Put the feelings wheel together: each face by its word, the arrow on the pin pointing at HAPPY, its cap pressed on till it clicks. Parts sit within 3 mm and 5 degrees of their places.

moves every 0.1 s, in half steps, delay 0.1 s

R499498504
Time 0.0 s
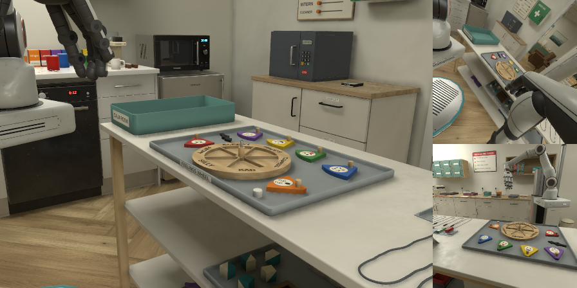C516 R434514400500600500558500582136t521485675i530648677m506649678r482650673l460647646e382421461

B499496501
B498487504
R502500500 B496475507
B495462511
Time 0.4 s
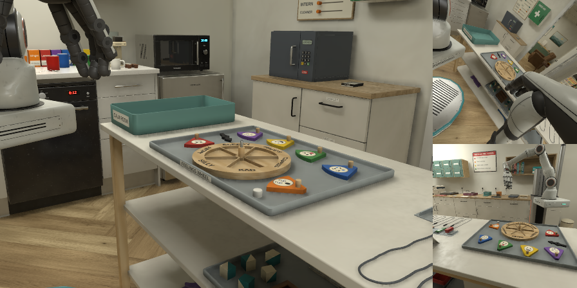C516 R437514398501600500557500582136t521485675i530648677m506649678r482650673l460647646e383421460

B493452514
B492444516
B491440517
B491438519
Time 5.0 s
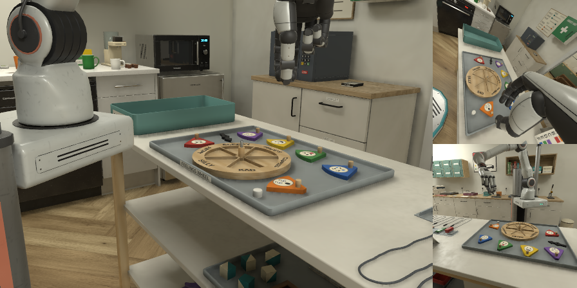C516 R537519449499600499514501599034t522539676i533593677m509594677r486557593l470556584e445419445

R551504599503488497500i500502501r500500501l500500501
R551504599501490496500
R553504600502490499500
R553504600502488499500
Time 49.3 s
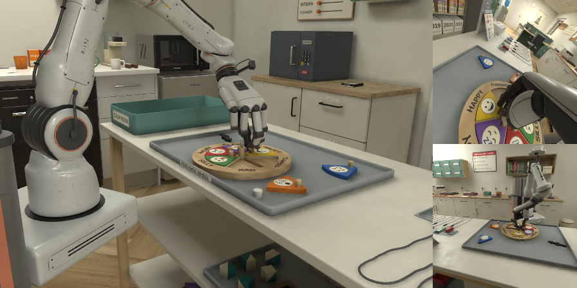C516 R526575521507600504549500413009t521552677i535580679m509583678r486561581l469559574e437468477

R588480464498496501500t500488500m500512500r500496506l501498507
R600492460498494501500m500506500r500496506l501499504
R605500457498494501500i500502499m500501500r500497505l500500502
R605500457499496502500r500500503l500500502
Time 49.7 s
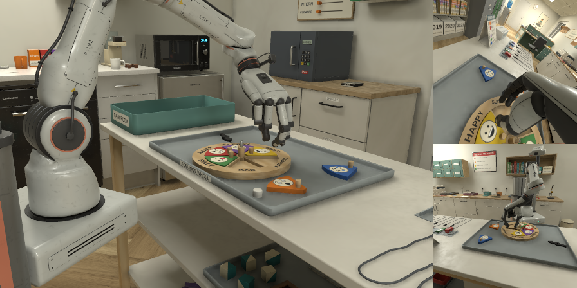C516 R543570514504600502551500414035t521539677i534595679m509596678r486556588l469557580e444470478

R603500458499494502500r500500503
R603498458498494499500l501500502
R603500458498496499500r500501502l501499502
R600502460498496499500r500501502
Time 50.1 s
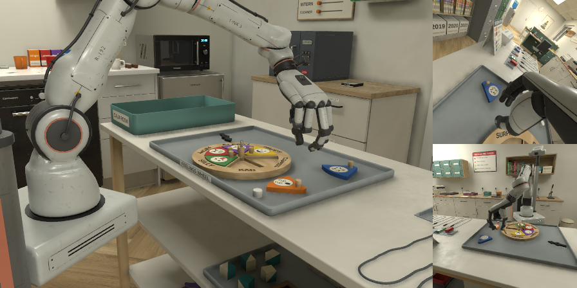C516 R566570505501600501555501416036t521538677i534595678m509596678r486556592l469557583e458477479

R588506464498496499500
R569512473499496498500l500499501
R543516484
R519516491501498498500
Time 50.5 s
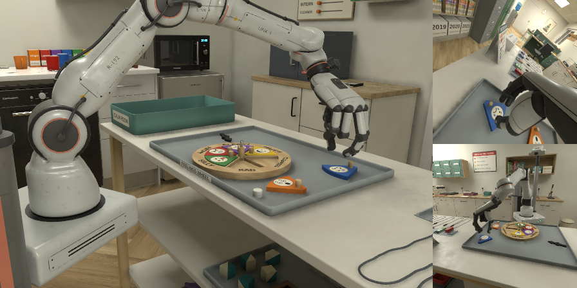C516 R585572498499600500557501418036t521538677i534595678m509596678r486557593l470556584e471486480

R504508499
hold
hold
R496498499
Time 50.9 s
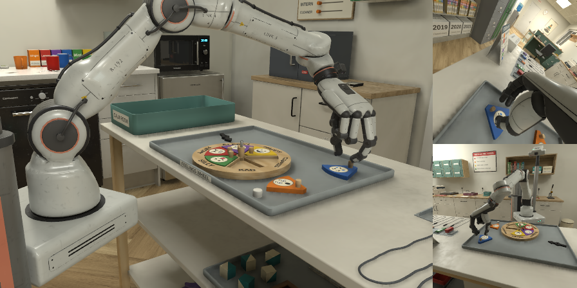C516 R588574497499600500558501418036t521538677i534595678m509596678r486557594l470555585e473488480

hold
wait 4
R498496499
hold
hold
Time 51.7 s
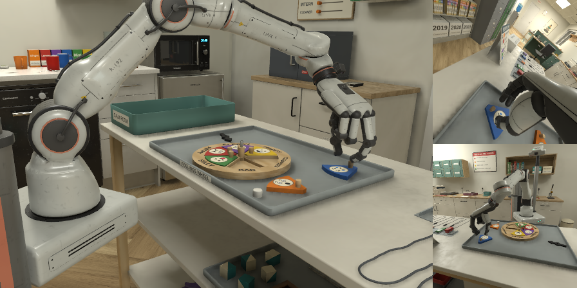C516 R588574497499600500558501418036t521538677i534595678m509596678r486557594l470555585e473488480

hold
R503502505t500507500i500496501m500495500
R509508511501502498500
R514512517t500506500i500495500m500495500
R514512517498502499500t500506500i500493500m500495500
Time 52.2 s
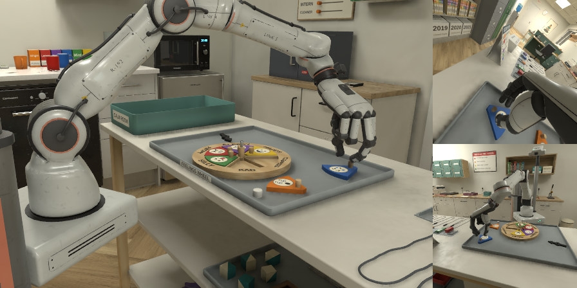C516 R589575497499600500557501418030t521542677i534593679m509593678r486557594l470555585e474489481

R508516509t500505500i500493500m500495500
R501520502t500506500i500493500m500495500
R498518499t500506500i500493500m500495500
R498512499t500506500i500493500m500495500
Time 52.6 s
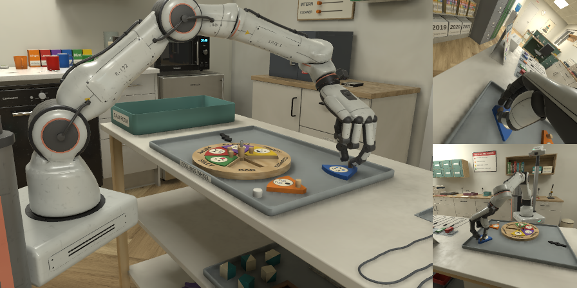C516 R591579500500600499556500417014t522550677i534584679m509585678r486557594l470555585e477493483

Rt500506499i500493499m500495499
Rt500501499i500497499m500495500
R496500499t500504499i499497499m500499500
Rt500508498i499496499m500498499r500501498l501501498
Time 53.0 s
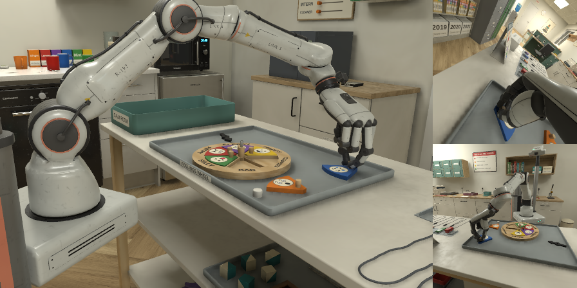C516 R592581500500600499556500417004t522553677i534578678m509580678r486557594l470555585e477494483

Rt500509498r500500496l501501496
R498496499m500498498r500500496
R498492499r500500496l501500496
R498480499m500497498r499500496l500501497
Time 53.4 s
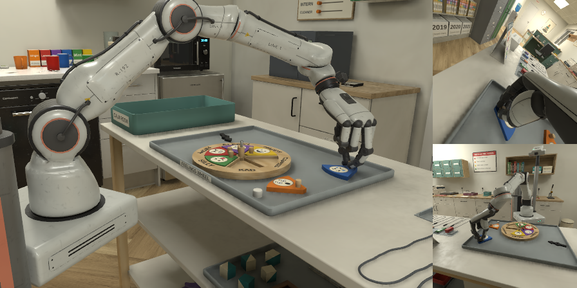C516 R591581500500600499556500417003t521556677i534577679m509581678r486557589l470556581e477494483

R492466500500498500500t501506498i499496498r499500496l500501497
R466452502500486500500r500501496l500501497
R436450505498470499500
R412462507494460500500r500501497l500501497
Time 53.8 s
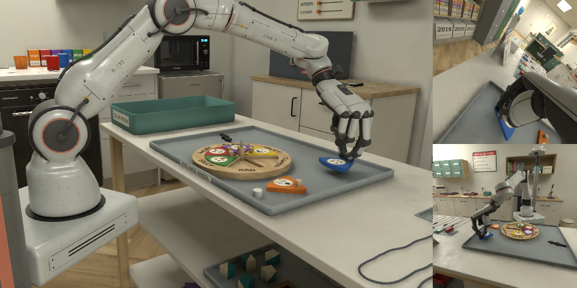C516 R587574501500600499562499422002t521556677i534577678m509581678r486557584l470558577e473489482

R400484507493454502500
R395498510493450502500r499502498
R391498508495450503500
R390498510494450506500
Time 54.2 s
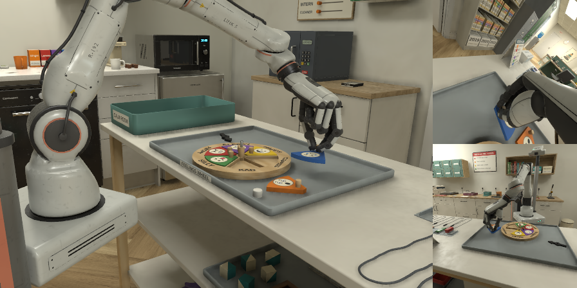C516 R566571502501600494586496449002t521556677i534577678m509581678r486559582l469558574e452473474

R390498510494450506500
R391500508494450506500
R391500508493452508500
R397498508493454508500
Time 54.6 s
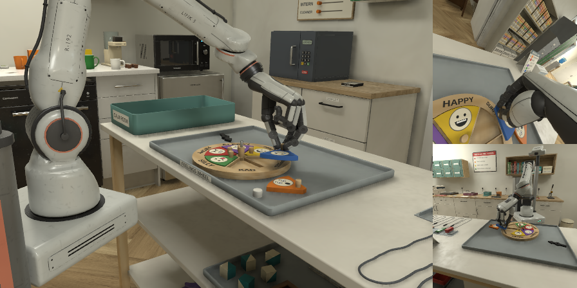C516 R542571504502599489599497485002t521556677i534577678m509581678r486559581l469558574e431464464

R405498509495456509500
R421502505495462509500
R440504505496472507500
R459508504498482506500
